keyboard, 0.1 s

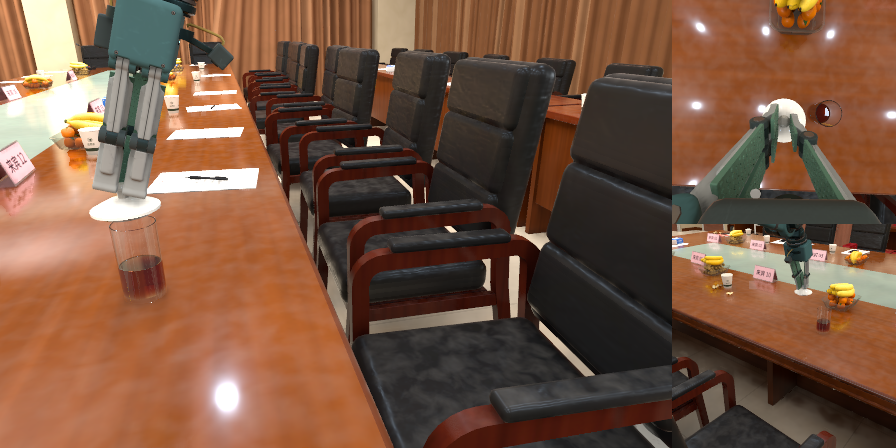R -271 159 602, -31 95 -8, -25 0 97, 19. Camera 1172, -1 36 93, 100 2 0

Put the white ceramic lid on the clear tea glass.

> a8 r1 w20 x19
